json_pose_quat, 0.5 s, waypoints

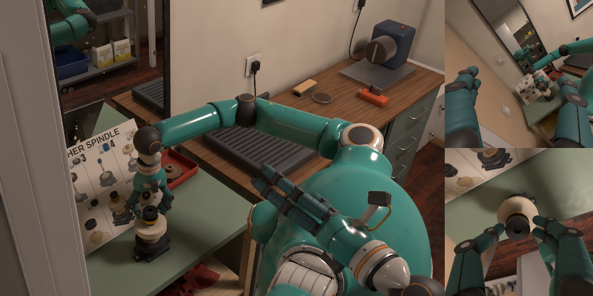R 490 5 157, 0 0 -100, -58 -81 0, 46, tips 0 -32 146, 12 30 147, -12 31 147. L 51 248 616, 86 -51 -1, -41 -68 -61, 126, tips 0 75 145, 12 -74 147, -12 -74 147. Base. Camera -81 789 1085, 34 -73 -59, -88 -46 6
{"right": {"position": [0.490, 0.005, 0.157], "rotation": [0.001, -0.952, 0.307, 0.002], "gripper": 0.046, "thumb": [0.000, -0.032, 0.146], "index": [0.012, 0.030, 0.147], "middle": [-0.012, 0.031, 0.147]}, "left": {"position": [0.051, 0.248, 0.616], "rotation": [0.043, -0.589, 0.397, -0.703], "gripper": 0.126, "thumb": [0.000, 0.075, 0.145], "index": [0.012, -0.074, 0.147], "middle": [-0.012, -0.074, 0.147]}, "base": [0.000, 0.000, 0.000]}

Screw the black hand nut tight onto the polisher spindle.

{"right": {"position": [0.489, 0.005, 0.157], "rotation": [0.001, -0.916, 0.401, 0.002], "gripper": 0.030, "thumb": [0.000, -0.027, 0.145], "index": [0.012, 0.026, 0.146], "middle": [-0.012, 0.026, 0.146]}, "left": {"position": [0.052, 0.248, 0.616], "rotation": [0.042, -0.591, 0.394, -0.702]}, "base": [-0.001, 0.000, 0.000]}
